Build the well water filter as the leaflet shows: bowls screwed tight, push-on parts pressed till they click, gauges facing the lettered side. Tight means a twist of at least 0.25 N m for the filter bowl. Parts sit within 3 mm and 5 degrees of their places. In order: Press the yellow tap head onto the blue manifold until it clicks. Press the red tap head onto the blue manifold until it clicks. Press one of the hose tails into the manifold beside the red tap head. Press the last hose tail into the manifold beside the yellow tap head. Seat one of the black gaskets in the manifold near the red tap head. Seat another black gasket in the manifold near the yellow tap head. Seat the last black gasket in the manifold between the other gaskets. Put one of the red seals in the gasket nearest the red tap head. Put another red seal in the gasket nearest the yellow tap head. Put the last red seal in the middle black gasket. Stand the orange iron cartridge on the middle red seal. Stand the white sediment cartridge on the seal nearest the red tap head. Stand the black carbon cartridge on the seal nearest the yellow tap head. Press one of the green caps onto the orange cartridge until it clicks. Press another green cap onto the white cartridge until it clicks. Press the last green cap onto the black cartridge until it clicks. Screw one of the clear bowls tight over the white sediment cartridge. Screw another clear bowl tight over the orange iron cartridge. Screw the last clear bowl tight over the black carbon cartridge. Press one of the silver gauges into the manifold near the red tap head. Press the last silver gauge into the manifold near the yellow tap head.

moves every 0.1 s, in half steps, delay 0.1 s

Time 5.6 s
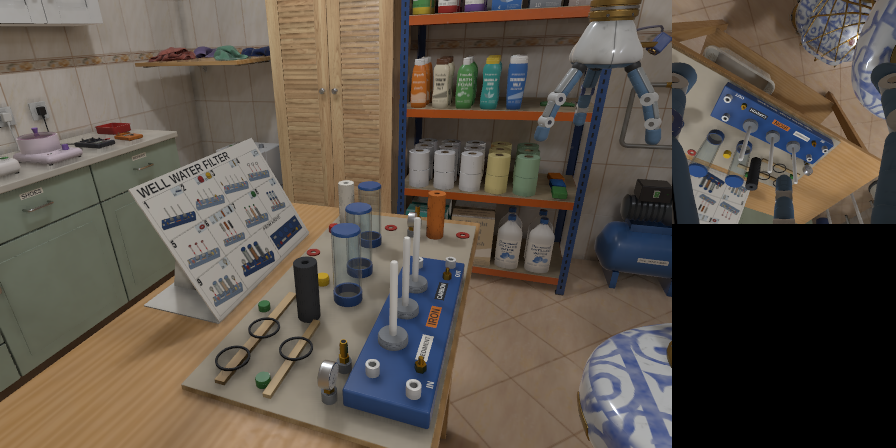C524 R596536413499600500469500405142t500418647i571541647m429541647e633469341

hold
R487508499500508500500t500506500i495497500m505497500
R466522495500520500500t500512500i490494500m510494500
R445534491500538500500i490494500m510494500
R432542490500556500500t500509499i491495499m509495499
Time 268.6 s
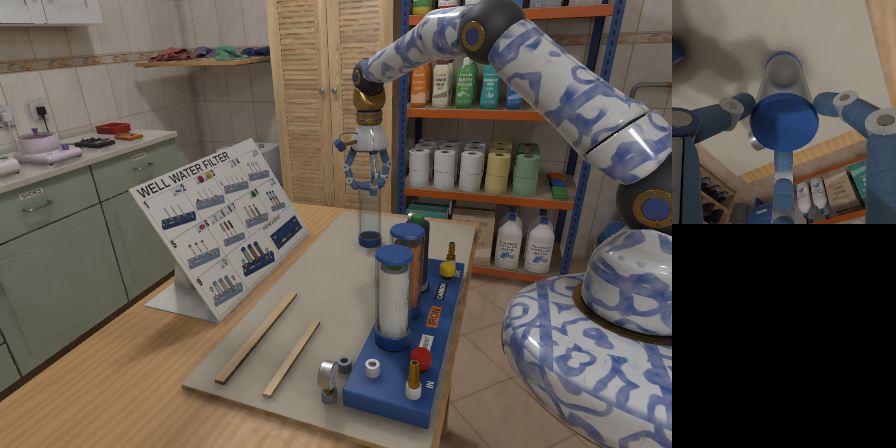C524 R516583494500600500484500599054t500464647i531518647m471516647e560501428

Rt500517495i480489493m517490493
Rt500518494i478487492m520489492
hold
hold
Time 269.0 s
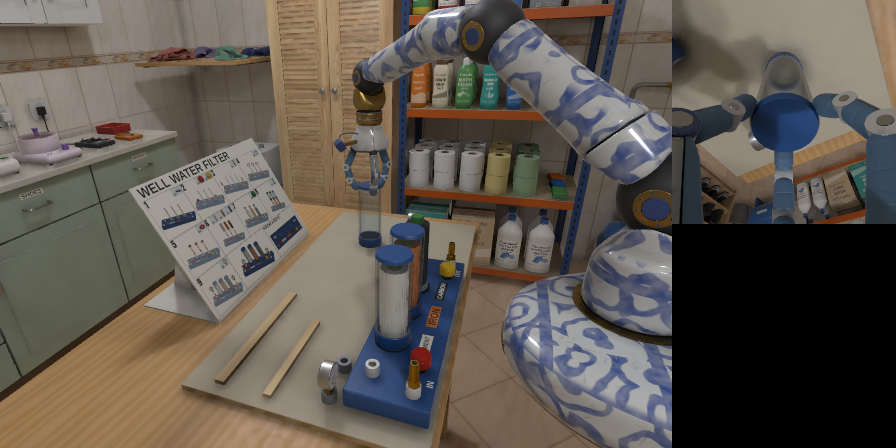C524 R516583494500600500484500599051t500467646i530518646m472516646e560501428

R501468496500494500500m519489492
R502436489500484500500
R507418474500464500500
R511414457500444500500
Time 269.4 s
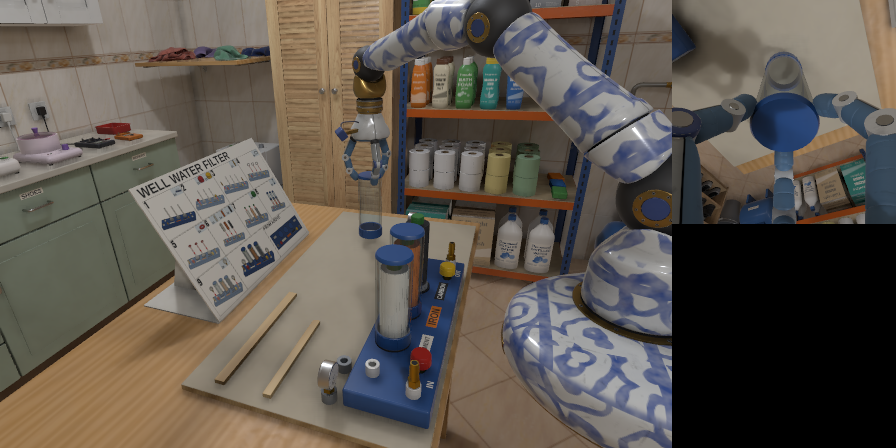C524 R517572491499600500470499596051t500467646i530518646m472516646e562496425

R516414439500432500500
R521416426498426500500
R524422419498424500500
R523428415498424498500
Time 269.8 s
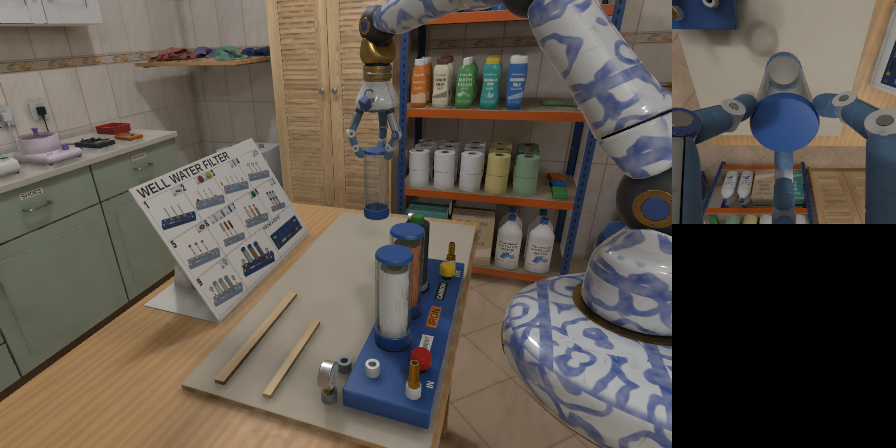C524 R521554476499600501425498567051t500467646i530518646m472516646e572482413

R524434409498424498500
R525436407498424498500
R527440404498424498500
R525444405498424498500
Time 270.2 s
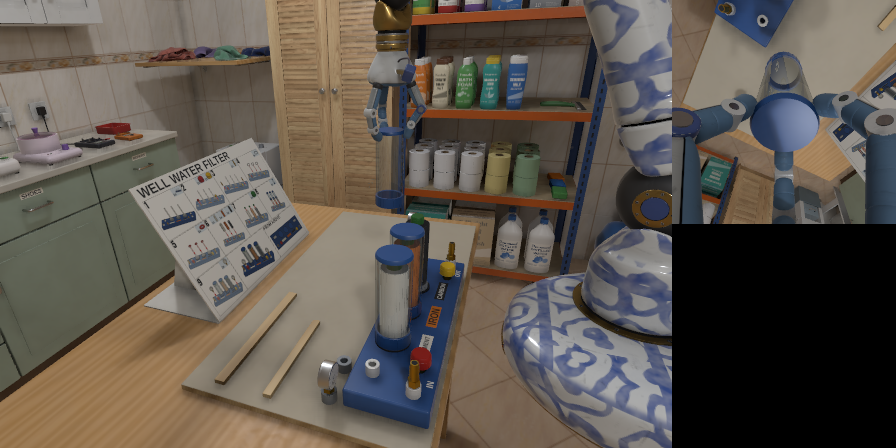C524 R526541456499600500401499515051t500467646i530518646m472516646e584472398

R524446403498424500500
R526452402498426500500i480486491
R526468411498438498500
R519484426498454498500
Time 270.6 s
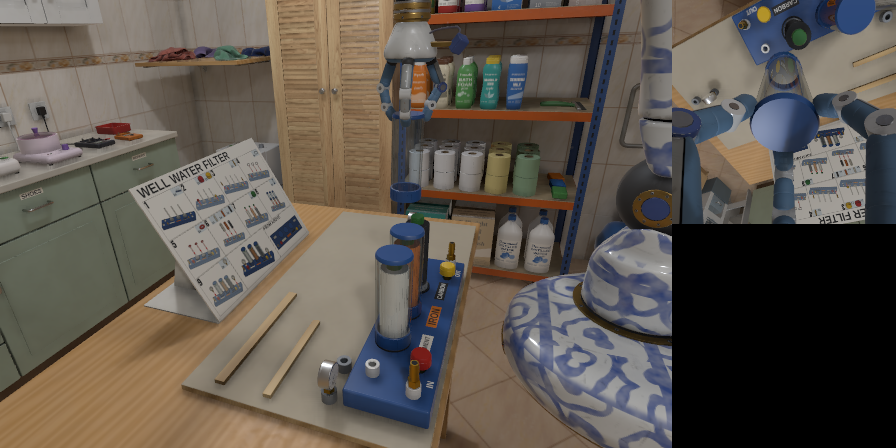C524 R532531435499600500407499463051t500467646i530517646m472516646e595467384

R512504450498474498500
R508518472498488498500
R504514489
R500504498
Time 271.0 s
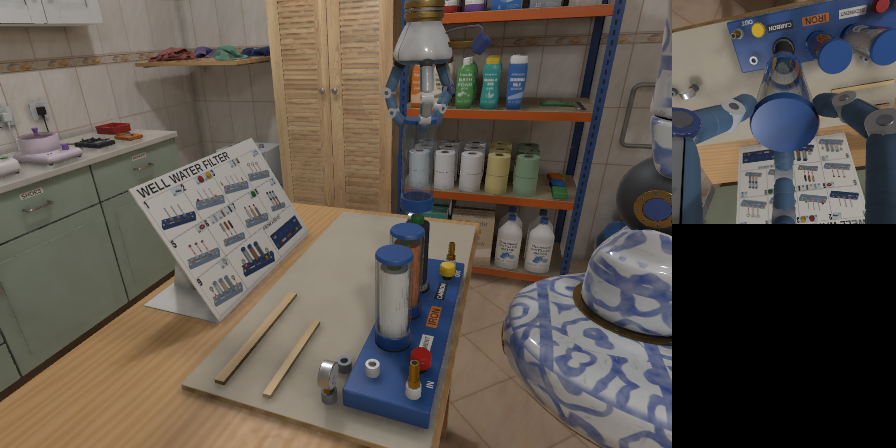C524 R534533428500600499412499452051t500467646i530517646m472516646e598467379

R500500500
hold
R502502500
R502514500
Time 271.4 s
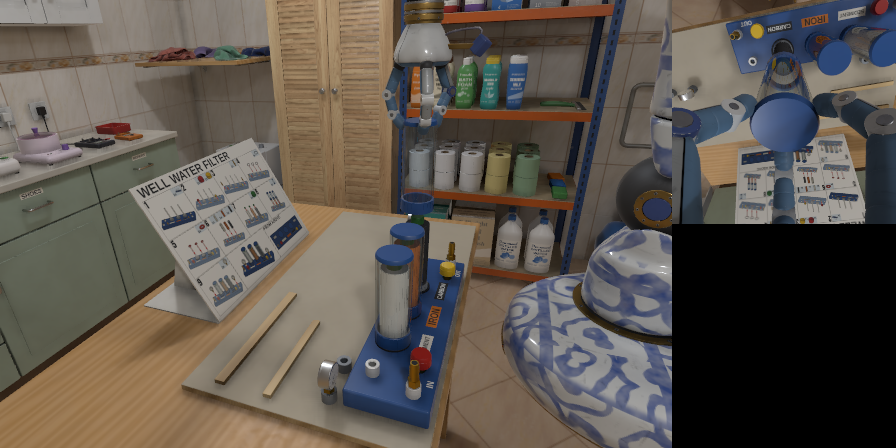C524 R534534428500600499412499452051t500467646i530517646m472516646e598467379

R502528500
R502538500
R502544500
R500556498
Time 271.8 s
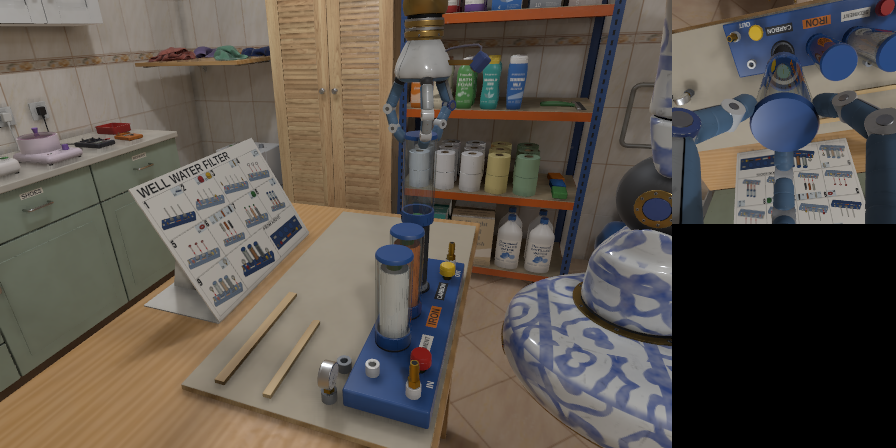C524 R534542428500600499412499452051t500467646i530517646m472516646e598467380

R500568498
R500578500
R502582500
R502580500m518488492
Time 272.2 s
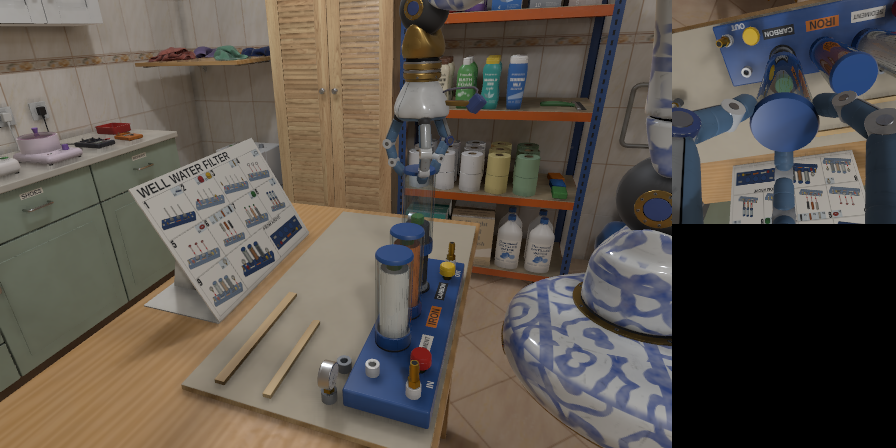C524 R534559428500600499412500452051t500467646i530517646m472516646e594467383

R502574498
R500556498
R500534500
R502516500
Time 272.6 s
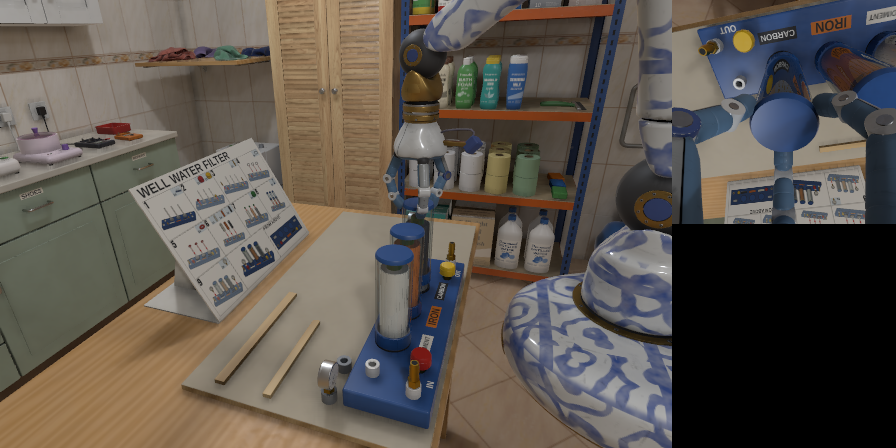C524 R534572428500600499412499452051t500467646i530517646m472516646e591468387

R502504500
hold
hold
R502504500500528498500t500515495i483487493m516490494
R502504500500560498500t500513496i485488494m515490495
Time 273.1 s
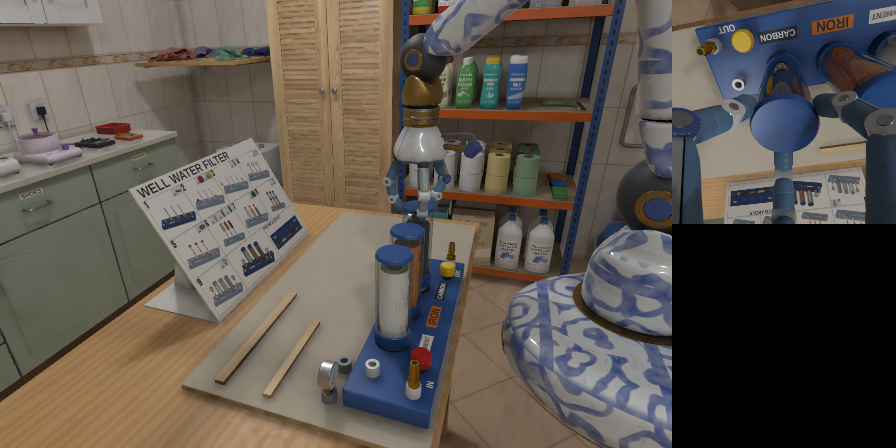C524 R534572428500600499409500459050t500467646i530517646m472516646e590468387

R502504500500586500500t500512496i486488494m513491495
R502504500500604500500t500512497i486489495m512491496
R502504500500612498500t500511497i487490495m511492496
R502504500500614498500
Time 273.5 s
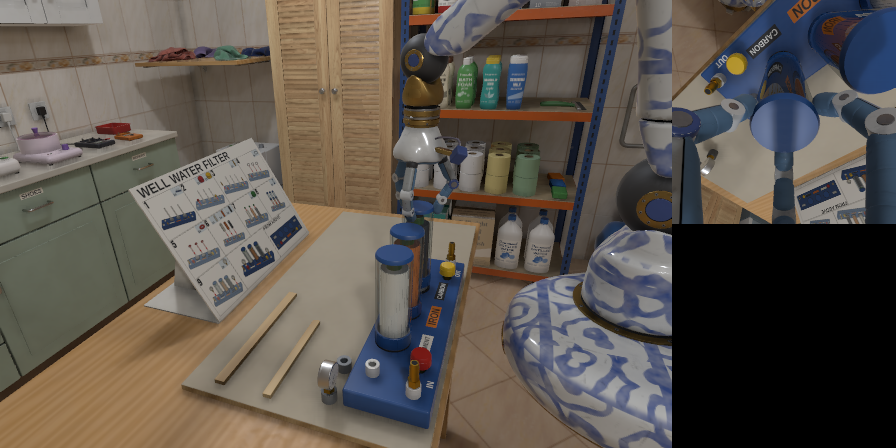C524 R534572428500600499405500531051t500467646i530517646m472516646e590468387

R502504500500614500500i487491496m510492497
R504504499500614500500
R502504498500614498500
R502504498500614498500t500510497i487491496m509492497
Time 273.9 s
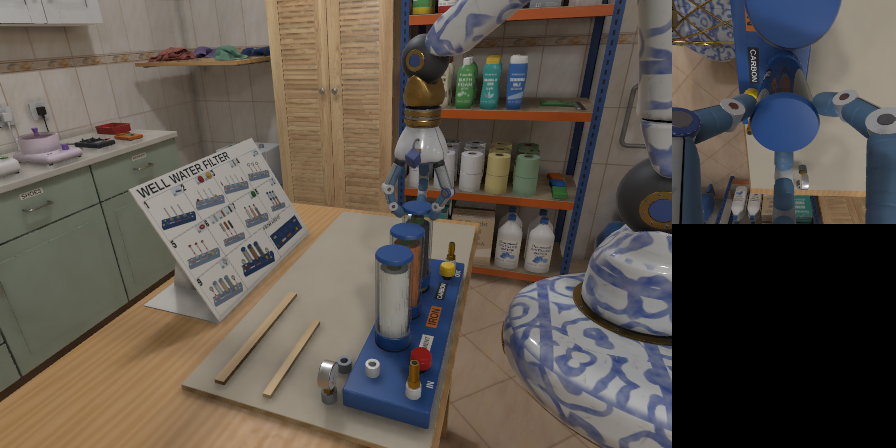C524 R534572427499600500451500587051t500467646i531517646m472516646e590468386

R502504498500614500500
R502504498502614500500
R502504498500614498500
R500504498500614498500
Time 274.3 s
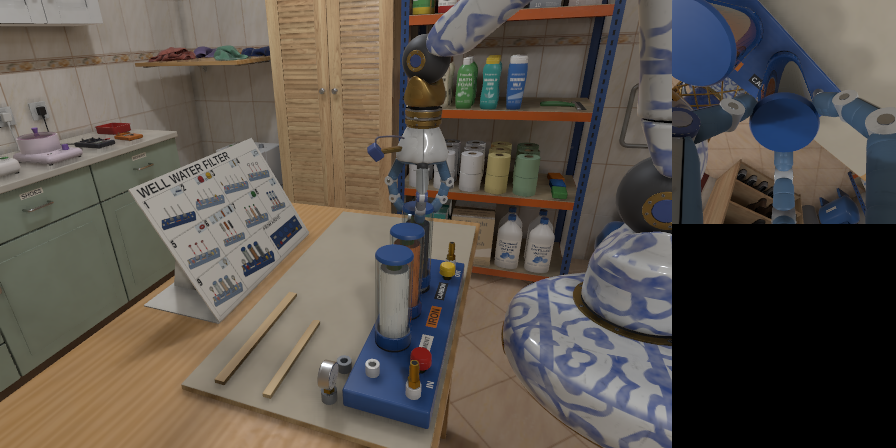C524 R534572427499600500543500590051t500466646i531517646m472516646e590468386

R500504498500614498500
R500504498500614500500
R500504498500614500500
R500504498500610498500
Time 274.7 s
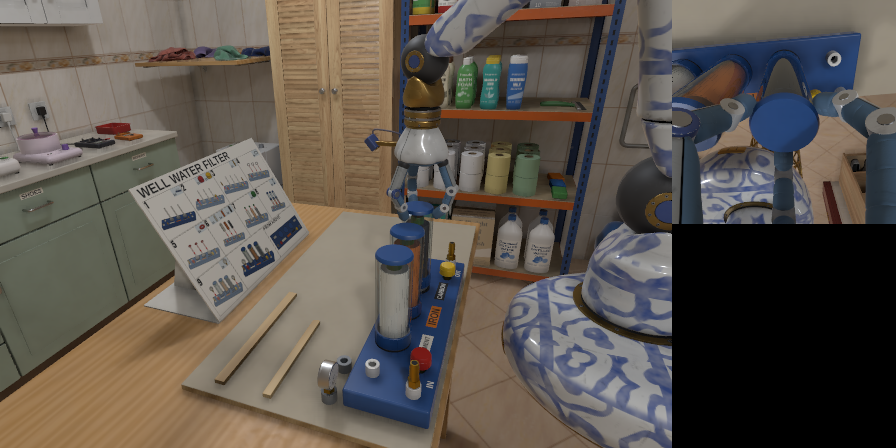C524 R534572427499600501593501536051t500466646i530517646m472516646e590468385

R500504500500594498500
R500504500500574498500
R500504500500542498500
hold
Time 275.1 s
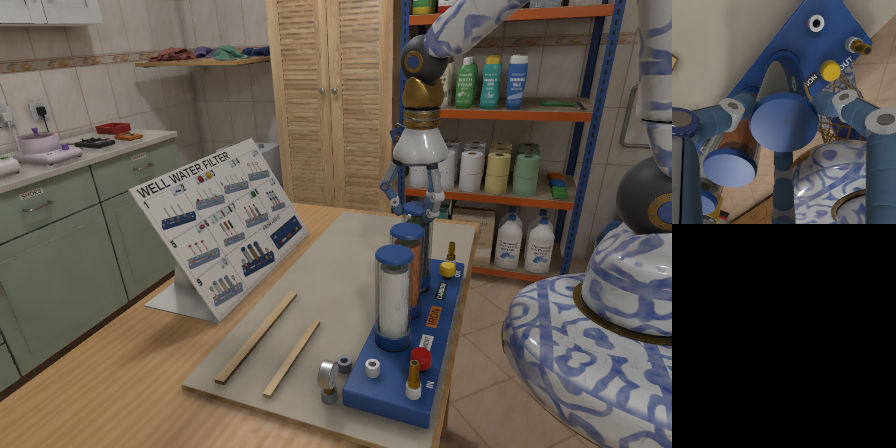C524 R534572427500600500597500475051t500466646i530517646m472515646e589468385

R500504500500504500500
hold
hold
R500502500t500508498i490494497m506495498
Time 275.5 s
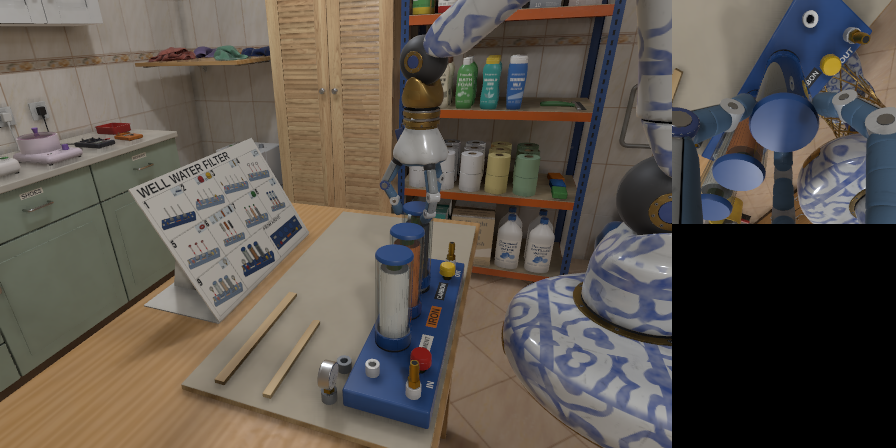C524 R534572427500600500596500472052t500466646i530517646m471516646e589468385

Rt500503499i497498499m502498499
R500500500t500499500i501500500m499500500
R500498500500494500500t500499500i501500500m499501500
R500498502500472500500t500498500i502501500m499501500
R500496502498444500500t500498500i502501500m498501500
R500494502498418500500t500497500i503501500m498502500
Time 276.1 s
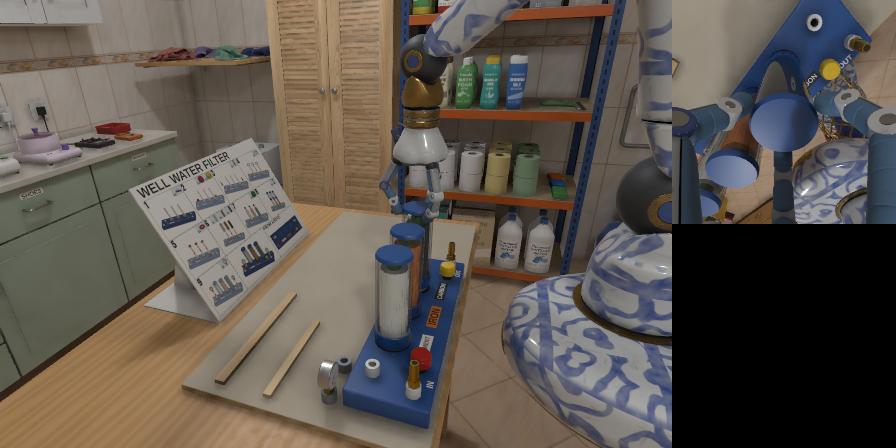C524 R534572427500600500600500502057t500463646i533518646m469517646e590468385

R500494502498398500500i501500500m498501500
R500496500500390500500i501501500m497502500
R500498500500390502500
R502500500498390502500
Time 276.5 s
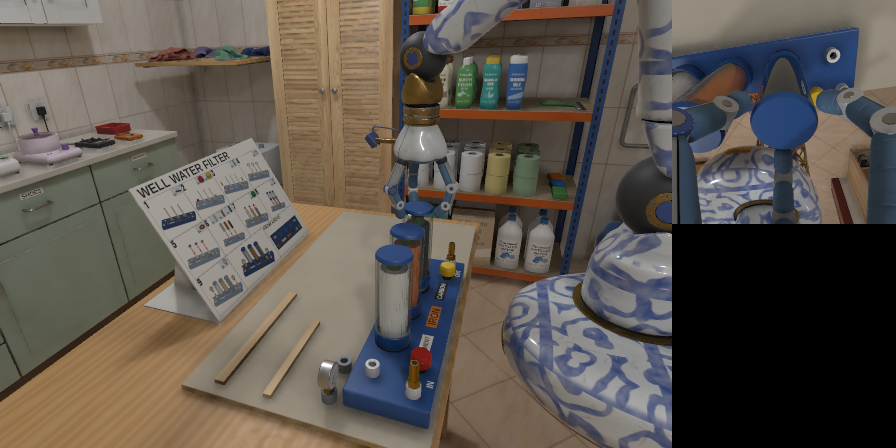C524 R534571427500600500574500567061t500461646i534519646m467518646e590468385

R500500500498388500500t500499500m499501500
R498500500500388500500
R500500500500390500500
R502500500500390500500
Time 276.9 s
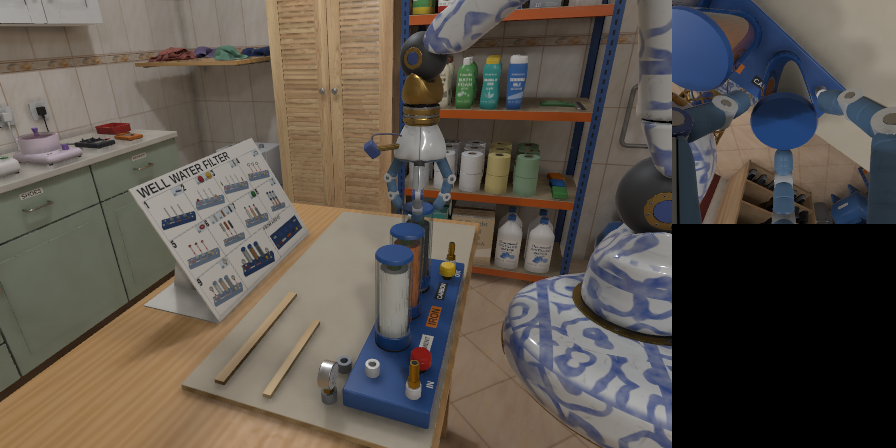C524 R534571427500600500489500599063t500460646i534519646m466519646e590468386

R500500500498390500500
R500500500498390500500
R500500500500390500500
R500498500500390500500
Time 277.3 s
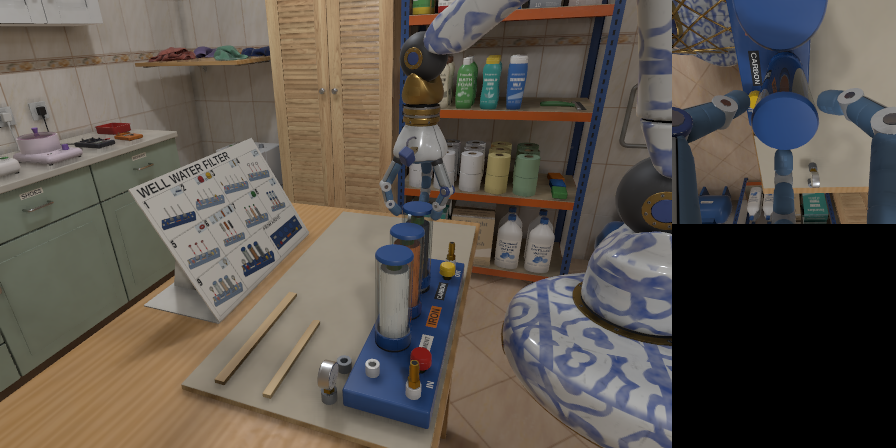C524 R534571427500600500425500566063t500460646i534519646m466519646e591468386

R500498500500390500500
R500500500498390500500
R500500500498388500500
R500500500500390500500
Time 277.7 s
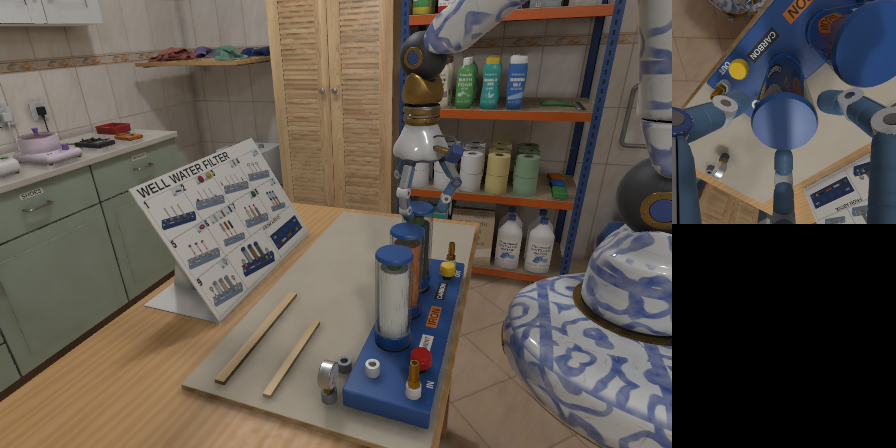C524 R534571427500600500401500488063t500460646i534519646m466519646e591468386

R500500500500390502500
R500500500500390502500
R500500500500388500500
R500500500500390500500
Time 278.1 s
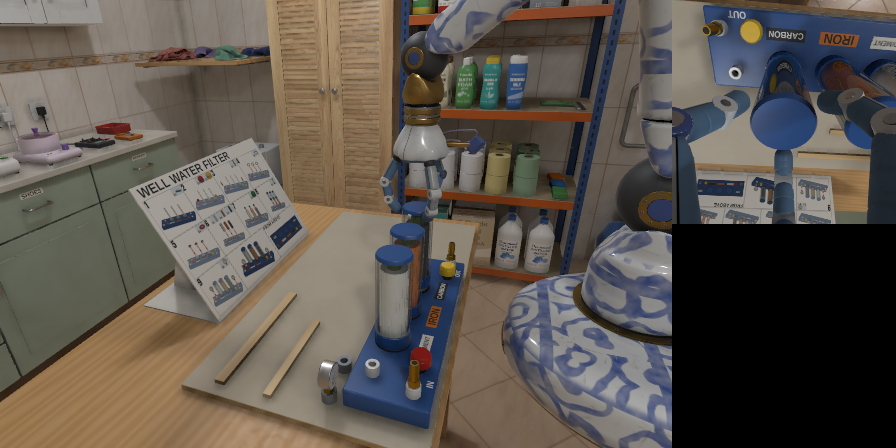C524 R534571427500600500452500412063t500460646i534519646m466519646e591468386

R500500500500390500500
R500502500500390500500
R500504500500392500500t500502500i498499500m502499500
R500506500500408500500t500505500i496498500m504498500
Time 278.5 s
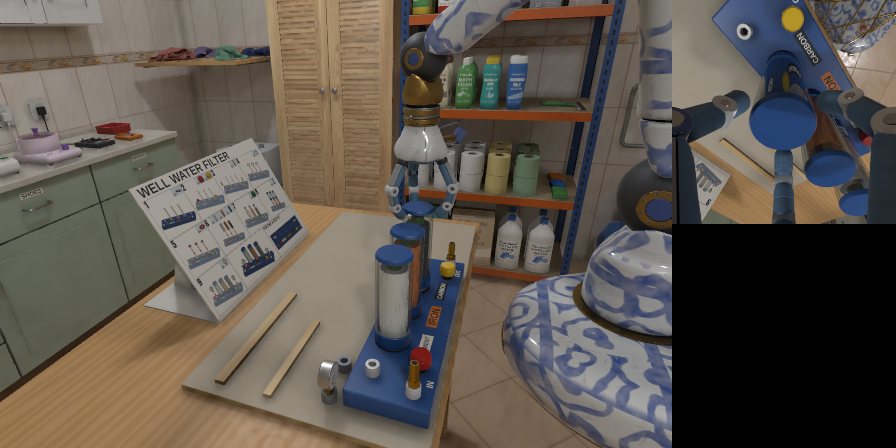C524 R534572427500600500523500403063t500461646i534519646m466519646e591468387

R500504500500434500500
R500502500500488500500t500504500i496498500m504498500
R500500500500544500500t500499500i496498500m504498500
R500500500500582500500t500499500
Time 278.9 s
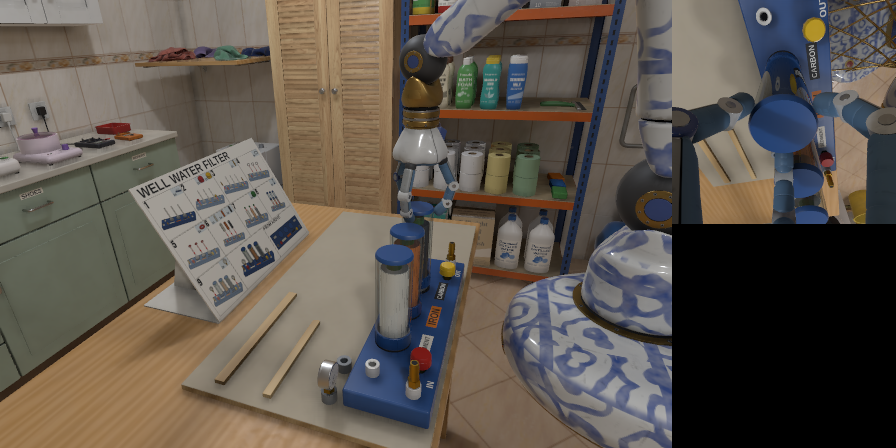C524 R534572427500600500526500404055t500463647i530517646m470518646e591468387

R500500500500602500500t500503500i498499500
R500500502500608500500t500508499i492496498m507495498
R500502502500610500500t500512497i487493496m513491496
R500502500502610500500t500511497i486493495m514490495
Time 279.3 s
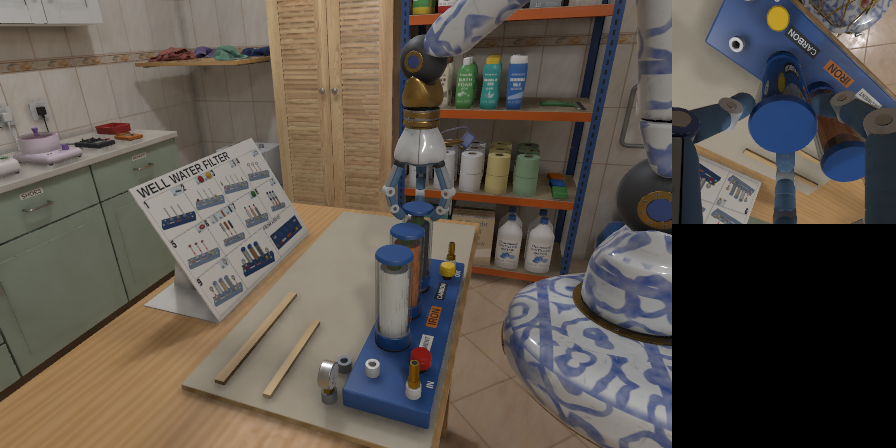C524 R534572427500600500457500410052t500466647i529516646m471519646e590468387

R500500500502610498500
R500500502500610498500
R500500502500610500500
R502500502500610500500
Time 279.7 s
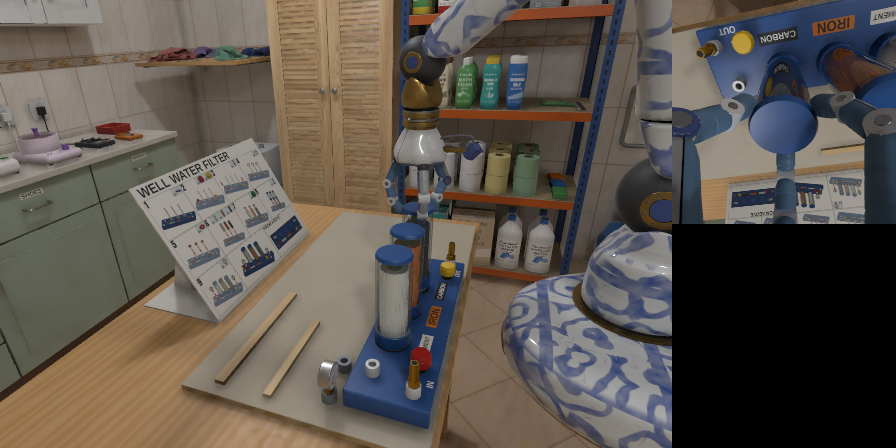C524 R534573427500600500404500472051t500466646i529516646m472518646e590468386

R502500500500610500500
R502500500500610500500
R502500500500610498500
R502500502500610498500e501502506
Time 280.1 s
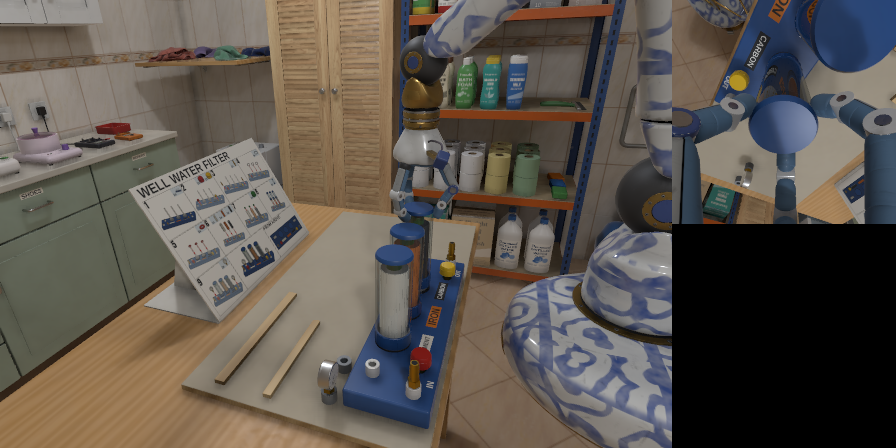C524 R534573427500600500415500552051t500466646i529516646m472519646e590468386

R502500500500610500500
R502500500500610500500
R502500500500610498500
R502500500500610498500
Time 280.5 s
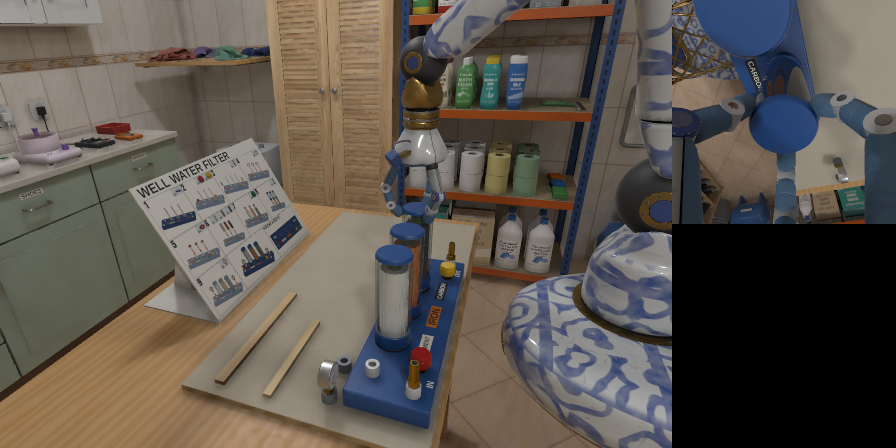C524 R534573427500600500481500598051t500466646i529516646m472519646e590469387

R502500500500610500500
R502500500502610500500i486495496m512490495
R502500498502610500500
R502500500500610500500
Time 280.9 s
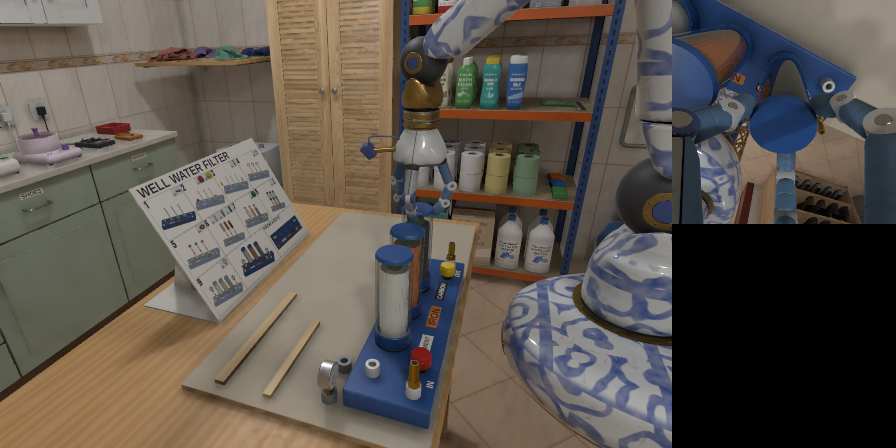C524 R534573427500600500560500580051t500466646i529516646m472518646e590468386

R502500500500610500500
R502500498500610498500
R502500498500606498500
R500500500500592500500
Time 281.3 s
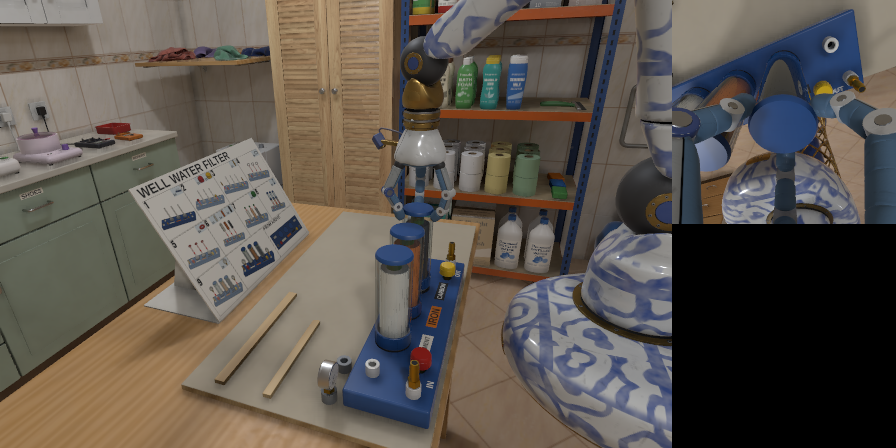C524 R534573427500600500600500501051t500466647i528516646m472518646e589469386

R500500498500570500500
R500500498500540500500
hold
hold
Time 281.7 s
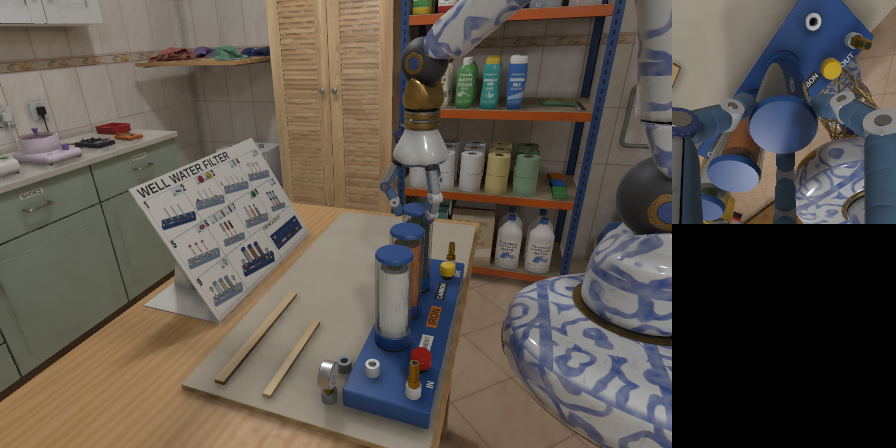C524 R534573427499600500597501476051t500466646i528516646m472518646e589468385

hold
R500498500t500505498i493497498m506495498
Rt500499500i500499500m501500500
R500496500i501500500m499500500
R500496498500496500500t500499500i501501500m499501500
R500496500500472500500t500498500i501501500m498501500
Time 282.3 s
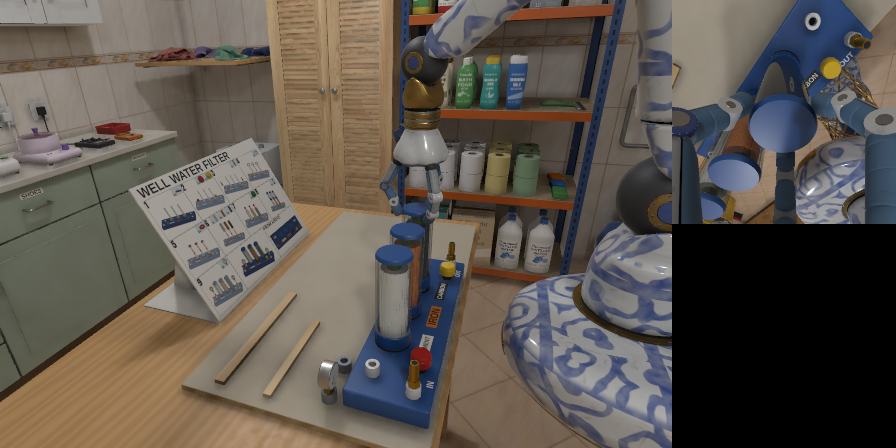C524 R534573427500600500597500477055t500464647i530517646m470519647e590468385

R500498500500444500500t500497500i502502500m498501500
R500496500500418500500t500497500i503502500m497502500
R500496500500400500500m498501500
R500496500498392500500i502501500m498501500
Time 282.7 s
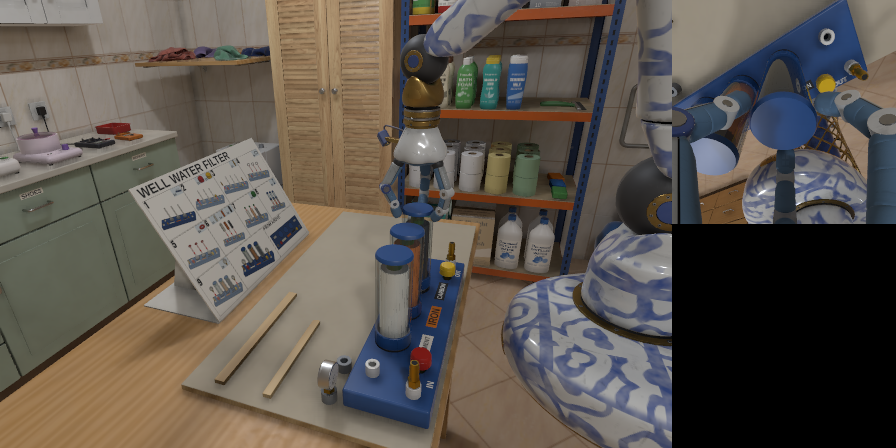C524 R534572427500600500594500535061t500461647i533519646m468520647e590468385

R500498500498390500500m498500500
R500500502500392500500
R500500500500392500500m499499500
R500500500498390500500
